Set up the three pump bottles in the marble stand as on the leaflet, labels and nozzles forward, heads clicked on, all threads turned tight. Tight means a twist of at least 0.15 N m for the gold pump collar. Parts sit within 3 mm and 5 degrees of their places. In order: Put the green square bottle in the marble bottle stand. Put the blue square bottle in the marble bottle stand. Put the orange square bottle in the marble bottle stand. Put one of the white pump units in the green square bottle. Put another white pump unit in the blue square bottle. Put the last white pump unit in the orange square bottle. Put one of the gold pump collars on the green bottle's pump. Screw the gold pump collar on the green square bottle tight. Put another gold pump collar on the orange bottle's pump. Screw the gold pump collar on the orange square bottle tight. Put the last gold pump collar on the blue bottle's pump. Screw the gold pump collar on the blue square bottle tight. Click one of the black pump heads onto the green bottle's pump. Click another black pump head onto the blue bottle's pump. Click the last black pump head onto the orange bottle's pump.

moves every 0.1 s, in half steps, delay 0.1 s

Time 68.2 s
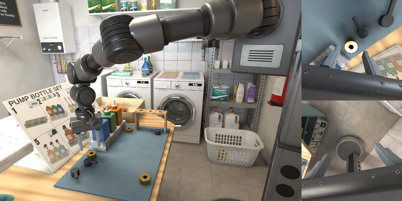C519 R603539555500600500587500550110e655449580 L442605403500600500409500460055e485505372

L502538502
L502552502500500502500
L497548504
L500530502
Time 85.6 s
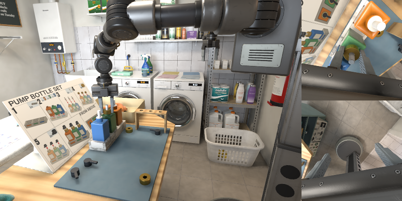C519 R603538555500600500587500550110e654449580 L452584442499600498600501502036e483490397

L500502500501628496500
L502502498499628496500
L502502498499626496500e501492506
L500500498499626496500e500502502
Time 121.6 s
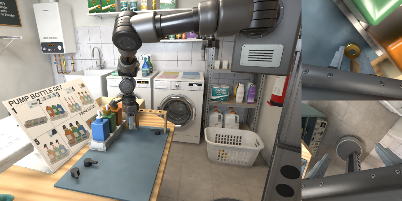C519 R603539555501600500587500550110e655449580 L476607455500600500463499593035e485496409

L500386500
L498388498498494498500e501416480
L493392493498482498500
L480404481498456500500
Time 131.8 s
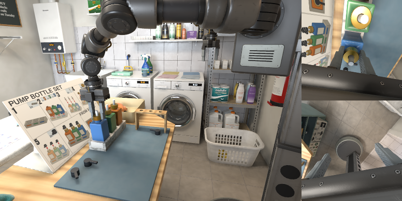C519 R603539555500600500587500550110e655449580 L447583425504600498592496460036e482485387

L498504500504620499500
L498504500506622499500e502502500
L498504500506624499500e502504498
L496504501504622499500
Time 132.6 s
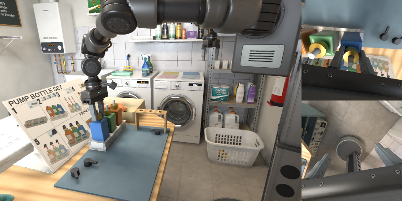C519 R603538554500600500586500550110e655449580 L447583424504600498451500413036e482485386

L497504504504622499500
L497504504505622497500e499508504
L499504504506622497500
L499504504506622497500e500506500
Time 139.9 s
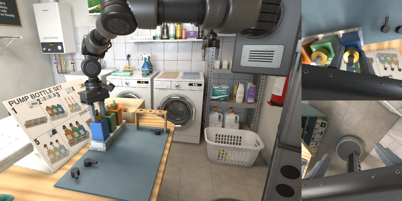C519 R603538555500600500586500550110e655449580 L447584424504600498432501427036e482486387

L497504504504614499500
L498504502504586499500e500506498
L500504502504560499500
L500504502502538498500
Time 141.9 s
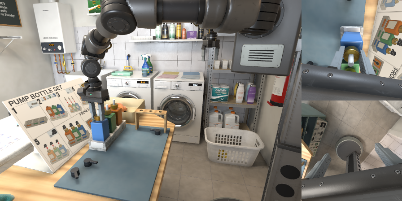C519 R603538555500600500587500550110e655449580 L447584425504600498410504544035e482486387

hold
hold
hold
hold
L500500500500500500510
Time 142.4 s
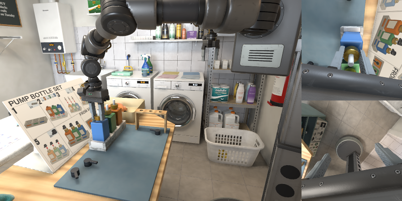C519 R603538555500600500587500550110e655449580 L447584425504600498411504544035e482486387

L500500500500500500509
hold
hold
L500498500
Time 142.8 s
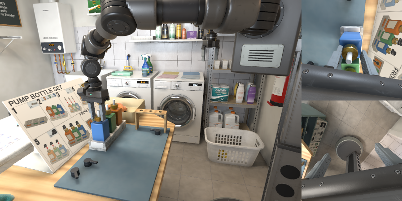C519 R603538555500600500587500550110e655449580 L447584425504600498411504544044e482486387

L500480500
L500456498500498500500
L498440488500482500500
L498438471500460500500e505460464
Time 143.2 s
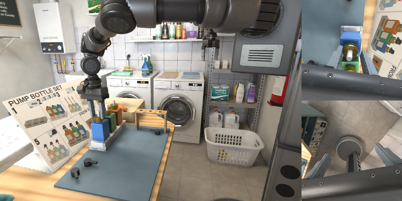C519 R603538555501600500587500550110e655449580 L447580425504600498410504544044e482484386

L496456455500434502500e506478446
L494480441500414502500e507496436
L491498432500402502500
L490502430500400502500
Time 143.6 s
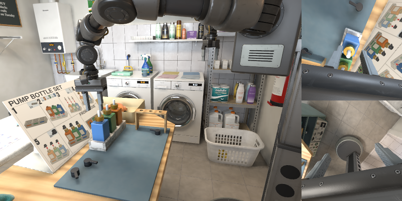C519 R603538555500600500586500550110e655449580 L446571417503600500400503505044e483479376

L491500432500402502500
L493500432498402502500
L495510433498400502500
L495526433498402502500
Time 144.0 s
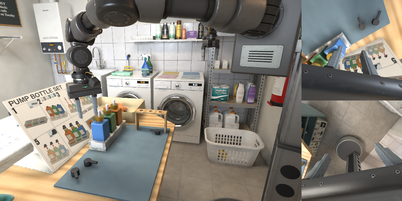C519 R603538555500600500587500550110e655449579 L444572403501600501419502441044e485482364

L494558443498418502500
L494590457498438500500
L497612475498466500500
L499614490500486500500
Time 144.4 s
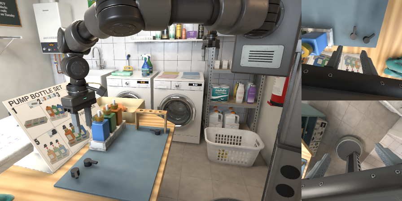C519 R603538554500600500587500550110e655449579 L443582392500600500464500407044e487490358

L500600500
L502576502e499536524
L502546500e498522516
L500518500
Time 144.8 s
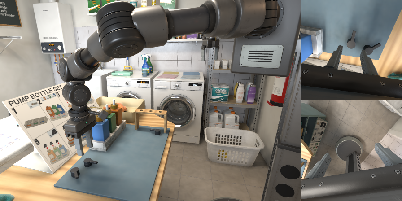C519 R603538555500600500587500550110e655449580 L443602391501600500470500405044e486501362

hold
hold
hold
L500520502
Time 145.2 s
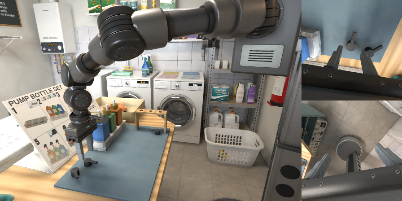C519 R603538555500600500587500550110e655449580 L443604391500600500470500405044e486502363

L500542502500500502500
L500556502
L500550502
L500532502
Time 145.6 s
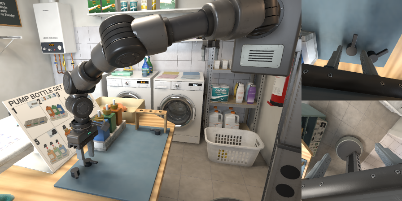C519 R603538555500600500587500550110e655449580 L442612391500600500470500405044e486506365

hold
hold
L500500498500500500471
hold
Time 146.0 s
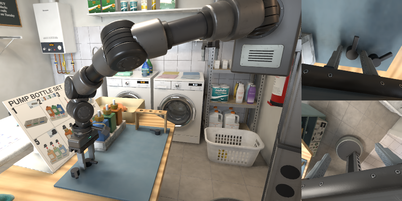C519 R603538555500600500587500550110e655449580 L442615391500600500470500405044e487509367

L500500500
hold
hold
hold
L500474500
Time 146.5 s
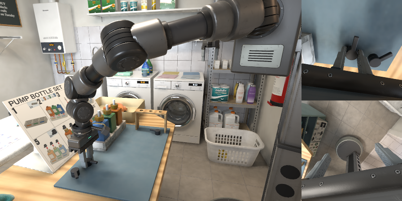C519 R603538555500600500587500550110e655449580 L442615391500600500470500405027e487509367

L500448500
L500414500
L502396500
L502382500
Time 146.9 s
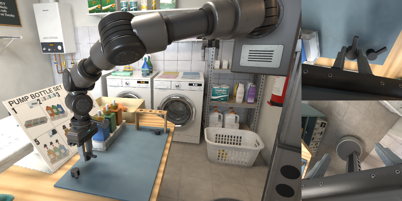C519 R603539555501600500587500550110e655449580 L442606391499600500470500405027e486503363

L502382500
L502382502500496500500
Re498500500 L503384506500488500500e504430488
L505394521500462498500e501426504
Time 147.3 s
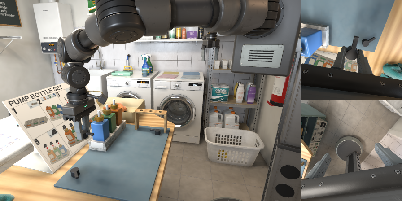C519 R603538555500600500587500550110e655449580 L443583391499600500471500404027e487491356

L507408537500436498500e497428522
L509440550498416498500e493452533
L508468556498406500500e491474535
L510494556500400498500e491488537
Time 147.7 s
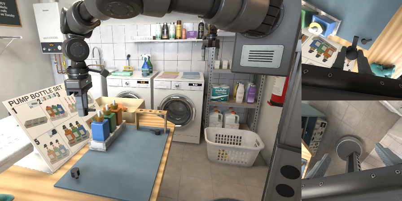C519 R603538555500600500587500550110e655449580 L444565397499600500508501400027e487477358

L508500556500400500500e491496535
L509500554500402500500e490494541
L510500556500400500500e490500543
L512498556502400500500e493498537
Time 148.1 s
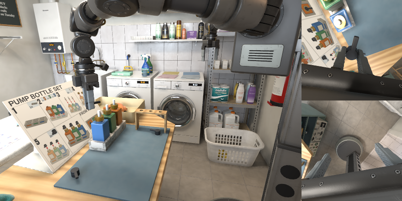C519 R603538555500600500587500550110e655449580 L446564408499600499568500427027e485476366

L512500556502400500500e492500543
L510500556500400500500e494496542
L508500556500400500500e493498550
L511502554500402500500e496496546
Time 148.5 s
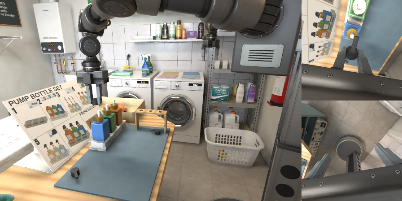C519 R603538555500600500587500550110e655449580 L448564420499600499599501488027e484476375

L510500556502402500500e496500544
L510500556502400500500e497498548
L511500554500400498500e498504544
L511500554500400500500e500500546
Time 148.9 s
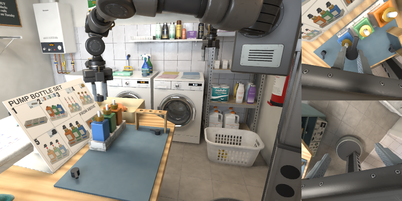C519 R603538555500600500587500550110e654449580 L450564431500600499585501553027e483475384

L511502552500404500500e500506544
L508510546500420500500e500510540
L506520531500442500500
L504518517502470500500
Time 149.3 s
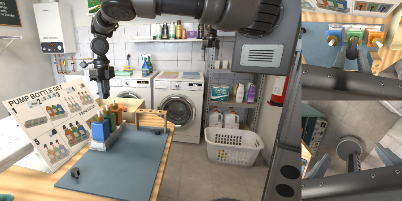C519 R603539555500600500587500550110e655449580 L452565441500600499537501593027e483476393

hold
hold
L500500498500500500500
hold
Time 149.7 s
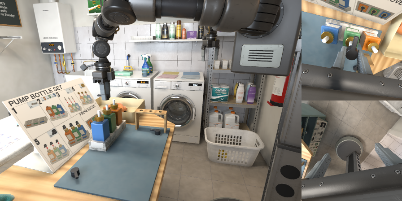C519 R603538555500600500586500550110e655449580 L452567443500600500524500597027e483479394

L500506498498498500500
L501518496
L501528496
L501532496
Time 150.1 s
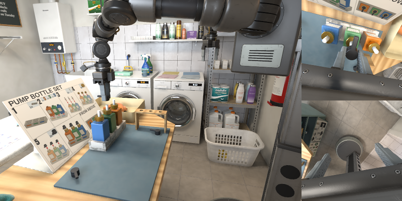C519 R603539555500600500587500550110e655449580 L453569443501600499523501597027e483479395

L500528498
L500524500
L500516502
L500518498
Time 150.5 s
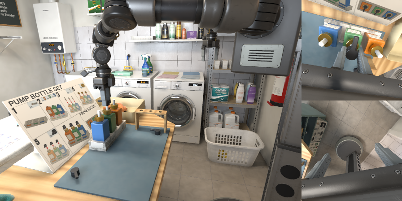C519 R603538555500600500587500550110e655449580 L453574442501600500524500597027e483483395

L500514500
L500512498
L500516498
L500522498
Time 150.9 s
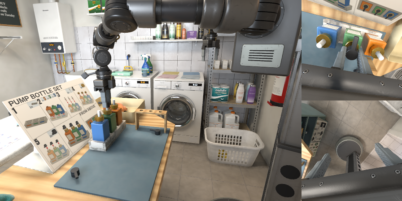C519 R603538555500600500587500550110e655449580 L453576443500600499524501597027e483484395

L500524498
hold
L501518496
L501512496
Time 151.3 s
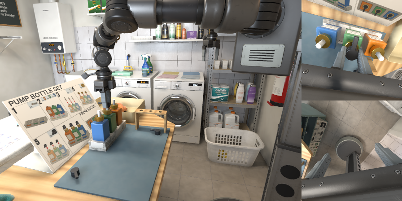C519 R603538555500600500587500550110e655449580 L453577443500600500523500597027e483485395

L501508496
L501502496
L501500496
L500500498
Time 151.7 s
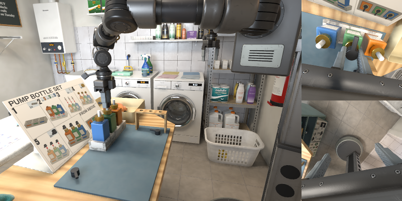C519 R603539555500600500587500550110e655449580 L453576443500600500524500597027e483485395

L500500498
hold
hold
hold
L500500500498500500513
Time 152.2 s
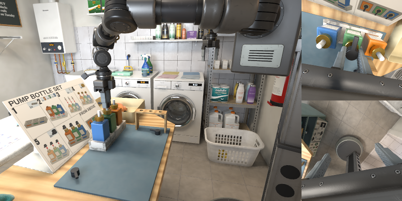C519 R603538555500600500587500550110e655449580 L452576442500600500524500597027e483485395

hold
hold
hold
L500496498
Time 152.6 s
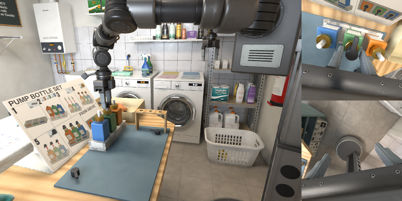C519 R603538555500600500586500550110e655449580 L452577442500600499523501597040e483485395

L500474498
L499452492500502500506
L491444462500512500500e501458462
L484452427500526500500e503458438
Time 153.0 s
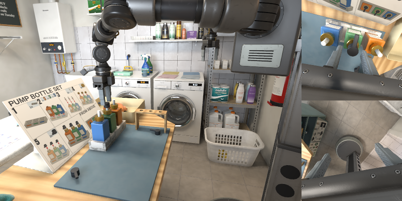C519 R603539555501600500587500550110e655449580 L452571441500600499525501597046e483482394

L476472398500534500500
L474490385500538500500
L472500383500540500500
L472500385500542500500
